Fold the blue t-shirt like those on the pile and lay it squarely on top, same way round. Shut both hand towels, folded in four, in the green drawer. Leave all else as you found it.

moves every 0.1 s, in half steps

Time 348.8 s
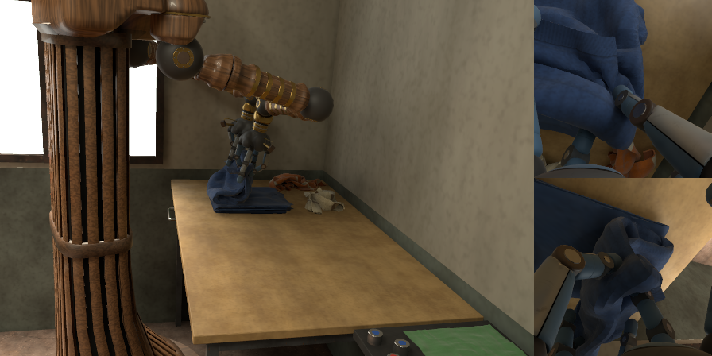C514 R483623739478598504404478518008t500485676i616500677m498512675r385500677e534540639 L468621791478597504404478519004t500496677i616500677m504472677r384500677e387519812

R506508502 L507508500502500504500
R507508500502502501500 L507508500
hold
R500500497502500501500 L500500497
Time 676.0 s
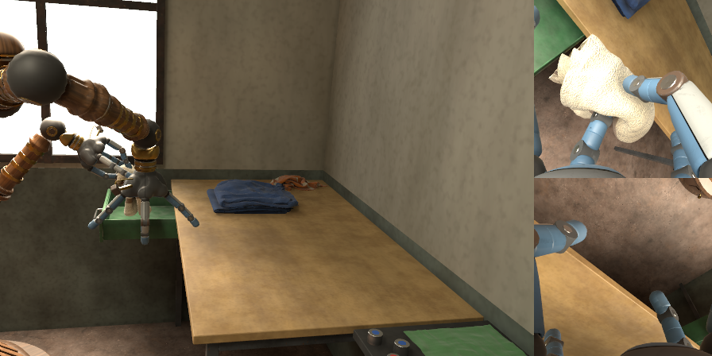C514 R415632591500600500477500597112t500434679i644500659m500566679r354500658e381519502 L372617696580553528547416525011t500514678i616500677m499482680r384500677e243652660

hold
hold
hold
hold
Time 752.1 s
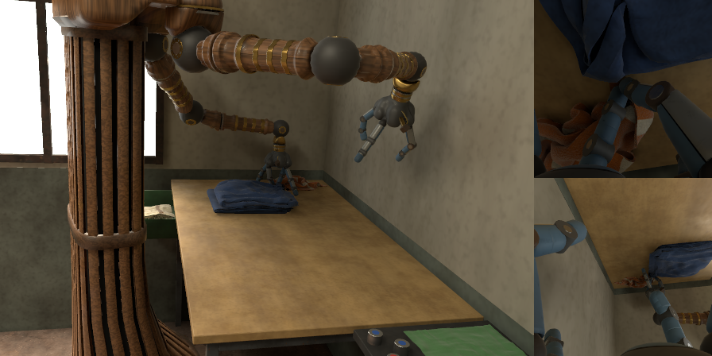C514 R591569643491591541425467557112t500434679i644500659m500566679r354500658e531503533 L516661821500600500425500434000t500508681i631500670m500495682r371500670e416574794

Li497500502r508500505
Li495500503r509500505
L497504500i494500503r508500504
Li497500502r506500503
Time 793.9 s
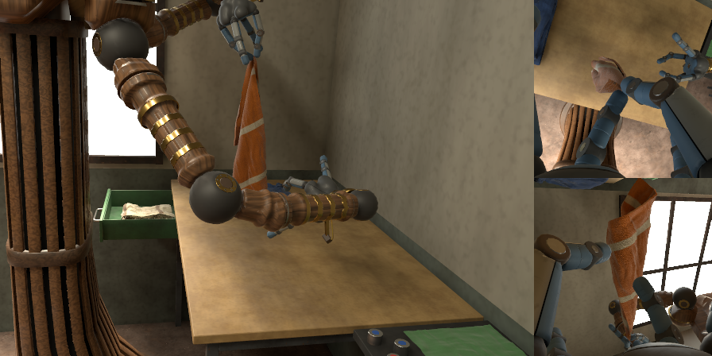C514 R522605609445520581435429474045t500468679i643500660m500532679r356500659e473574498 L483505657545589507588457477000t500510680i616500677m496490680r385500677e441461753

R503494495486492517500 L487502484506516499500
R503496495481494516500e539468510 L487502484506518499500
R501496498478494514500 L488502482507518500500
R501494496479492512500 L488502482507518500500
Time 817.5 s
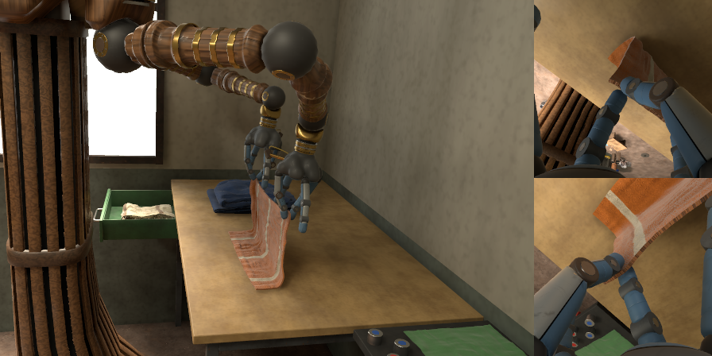C514 R518611588485599496595515526000t500488682i622500675m498506682r384500677e504499499 L492611686485599496595516526000t500510680i616500677m497490681r385500677e433529765

R527524507497500505500 L527522507499500504500
R526522508499502504500 L526522508498500506500
R526522508499500504500 L524522507497500505500
R525522506498500506500 L524522507498500503500
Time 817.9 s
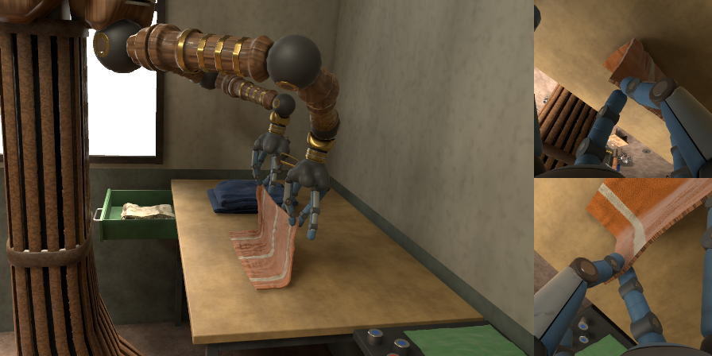C514 R525617590480598494594521526000t500489682i622500675m498506682r384500677e506504504 L499617688480598494594521525000t500510680i616500677m497490681r385500677e437532762

R524522507498500506500 L524522507499500504500
R524522507499500504500e514518529 L525522506499500504500
R524522507499500504500 L525522506499500504500e528506478
R524522507498500503500 L523520506499500504500
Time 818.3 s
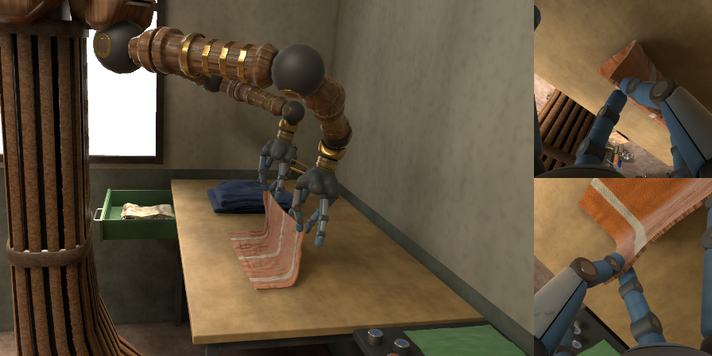C514 R531623592475597494593525525000t500489682i622500675m498506682r384500677e509508509 L505623689476597493593525525000t500510680i616500677m497490681r385500677e441534758

R521520505498500503500 L521520508499500504500
R521520505498500503500 L520520507
R520518507500500503500 L521518505499500502500
R520518507500500503500 L520518507499500504500
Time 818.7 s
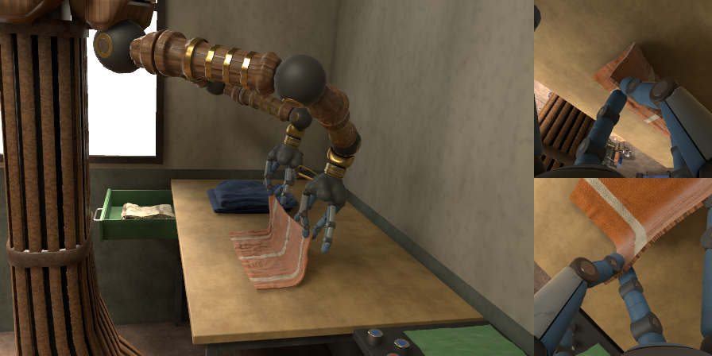C514 R536627593472596493592529525000t500489682i622500675m498506682r384500677e511513514 L510627691472596492593529525000t500510680i616500677m497490681r385500677e445536755

R519518504498500503500 L518518505
R518518505498500503500 L517518504499500502500
R515518506 L517516504499500502500
R515516506499500502500 L517516504500500503500
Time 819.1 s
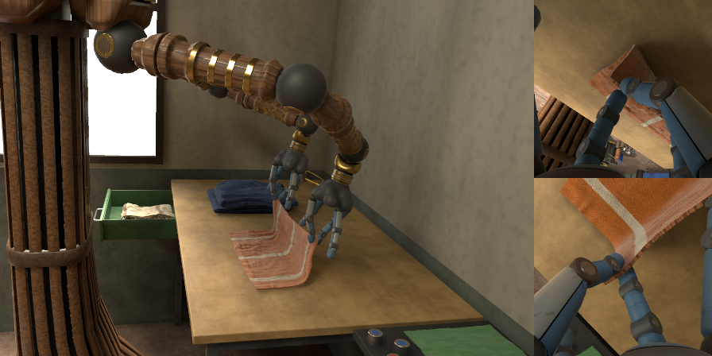C514 R540631594470595492592531525000t500489682i622500675m498506682r384500677e512518519 L514631692470595492592531525000t500509680i616500677m497490681r385500677e448538751

R515514503499500502500 L515514506500500503500
R515514503500500503500 L514514505
R514514505500500503500 L513514502499500502500
R512512504499500502500 L512512504e522500479
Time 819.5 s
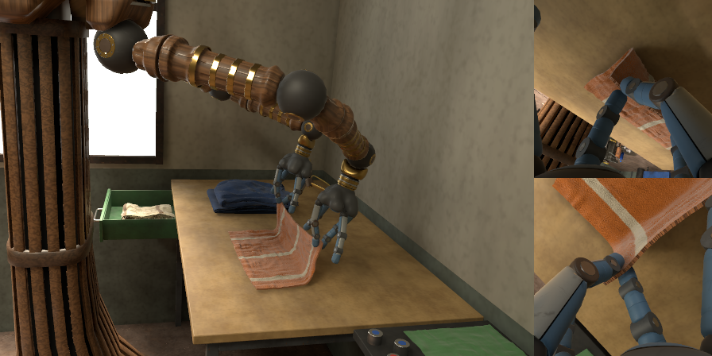C514 R543635595468594492591533525000t500489682i622500675m499506682r384500677e513522523 L518635693468594491591533524000t500509680i616500677m497490681r385500677e451540747

R506506502 L505506503e515500486
L500500500500500500500e510502490
R497498500500500500500
hold
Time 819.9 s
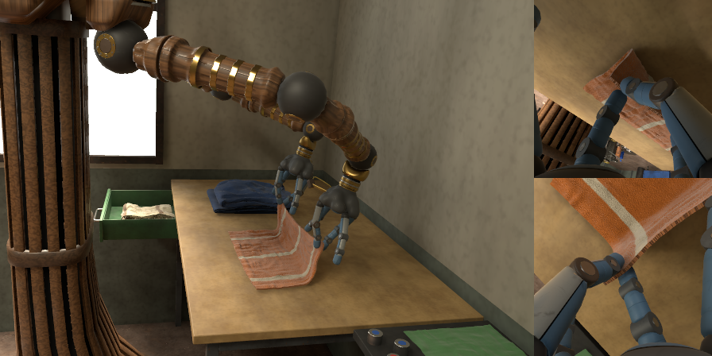C514 R544636595467594491591534524000t500489682i622500675m498506682r384500677e513522524 L519636693467594491591534524000t500509680i616500677m497490681r385500677e452540746

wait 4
L500498500
hold
hold
hold
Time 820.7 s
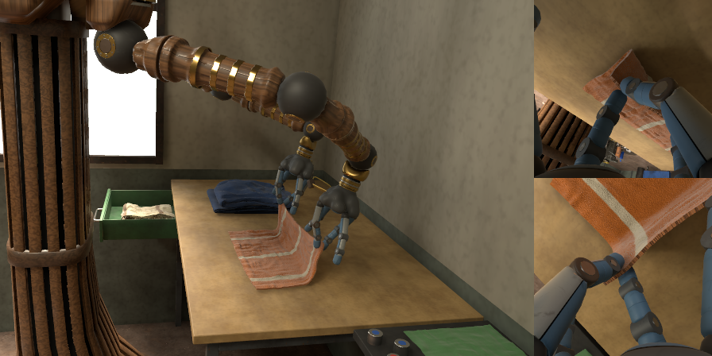C514 R544636595467594491591534525000t500489682i622500675m498506682r384500677e513523525 L519636693467594491591534524000t500509680i616500677m497490681r385500677e452540746

R492496497500500497500e502494504 L492496497501500498500
R486492495501500496500e499488492 L485494494501500496500
R482492495502500494500e496492485 L480492493500500493500
R482492495503500492500e495492482 L480492493501500491500
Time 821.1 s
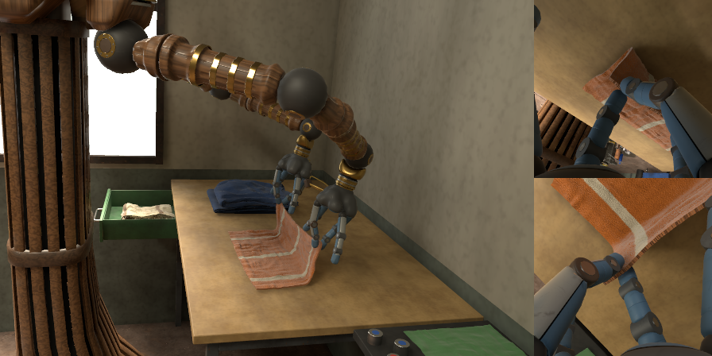C514 R542635595470595492592531525000t500489682i622500675m498506682r384500677e513520522 L517635692470595491592531525000t500509680i616500677m497490681r385500677e450539748

R483492493503500492500 L482494495503500492500
R482492495503500492500 L480494493503500492500
R480494493501500491500 L480494493503500492500
R479494492501500491500 L479494492501500491500
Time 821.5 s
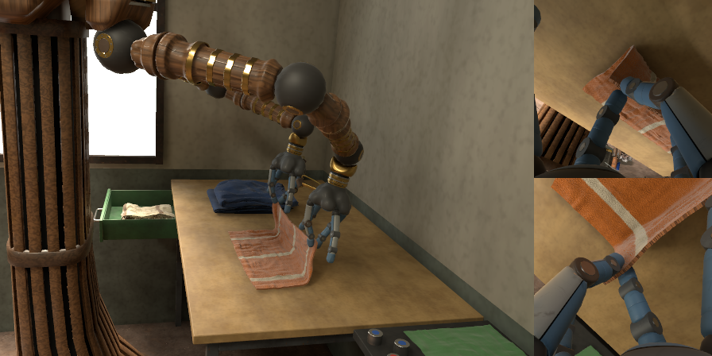C514 R539634593476597493594525525000t500489682i622500675m498506682r384500677e511517516 L513634691476597494594525525000t500510680i616500677m497490681r385500677e446539752

R479496492502500490500 L479496492502500490500
R477496491504502491500 L476496493502500490500
R477496491504502491500 L474496492502500490500
R475496490502500490500e492488480 L474496492502500490500
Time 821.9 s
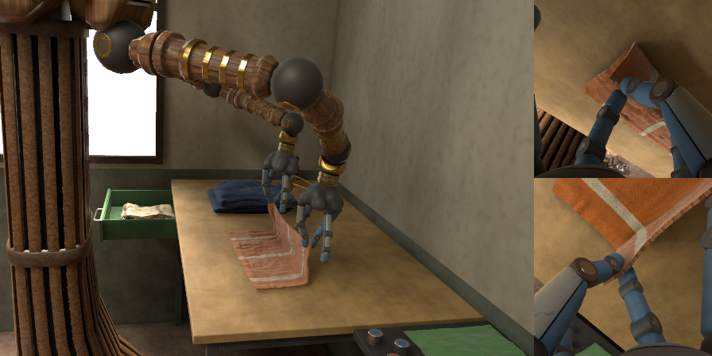C514 R535633592484599496595517525000t500489682i622500675m498506682r384500677e509515510 L509633689484599496595516526000t500510680i616500677m497490681r385500677e441539756

R474496492504500488500e495486487 L475498490502500490500
R475498490504500488500 L475498490502500490500
R474500492502500490500 L474500489502500490500
R472500491504500488500 L472500491504500488500e486496512
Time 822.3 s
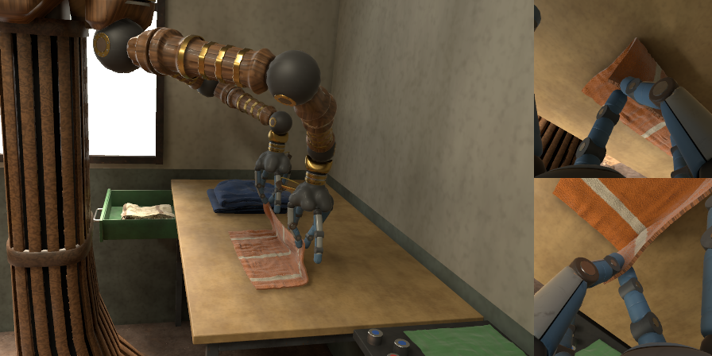C514 R530633590492600498596508525000t500488682i622500675m498505682r384500677e507511505 L504633687492600498596508526000t500510680i616500677m497490681r385500677e436539760

R474500489504500488500 L472502491504500488500e488498511
R474502489504500488500 L472504491504500488500
R474506489504500488500 L474506489504500488500
R472508491504500488500e490502483 L474506489504500488500
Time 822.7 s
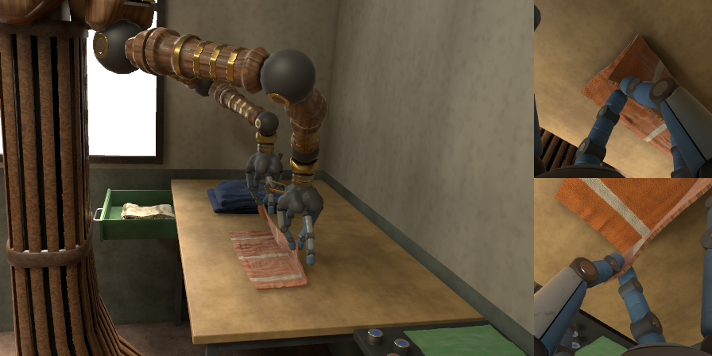C514 R525634588502600501597498526000t500488682i622500675m498505682r384500677e503511499 L499634685502600501597498526000t500510680i616500677m497490680r385500677e433539762

R474508489502500487500 L474508489504500488500
R472508491502500487500 L472510491502500487500
R471512489504500488500 L472512491502500487500
R471512489504500488500 L472510491504500488500
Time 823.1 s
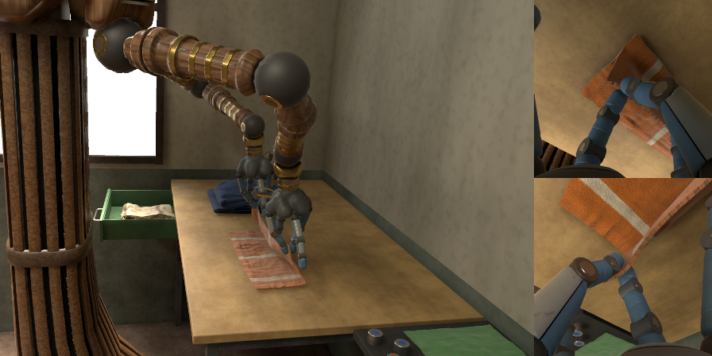C514 R520636586510599502596490526000t500488682i622500675m498505682r384500677e500513495 L494636683511599503596489526000t500510680i616500677m497490680r385500677e428542764

R472512491504500488500 L472512488504500488500
R474514489504500488500e484524481 L472514488502500490500
R474516489504500488500e484526484 L474518489502500490500
R472520491504500488500e483530483 L474520492504500488500
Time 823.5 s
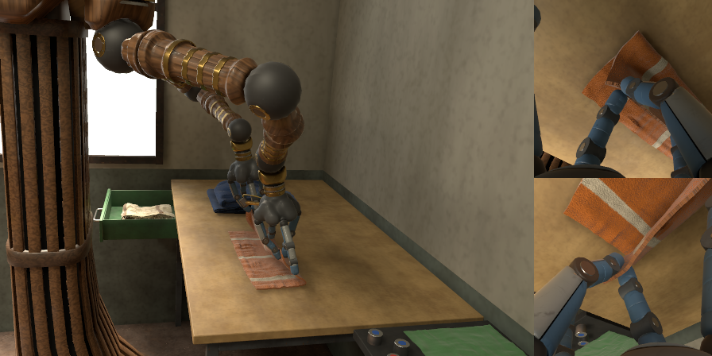C514 R514640583520598505594479525000t500488682i622500675m498505681r384500677e496518490 L488640680520598505594479526000t500510680i616500677m497490680r385500677e424546764

R474522492504500488500 L472522491504500488500
R474524492504500488500 L474524492504500488500
R474524492502500490500 L475524490502500490500
R474522492502500490500 L477524491502500490500
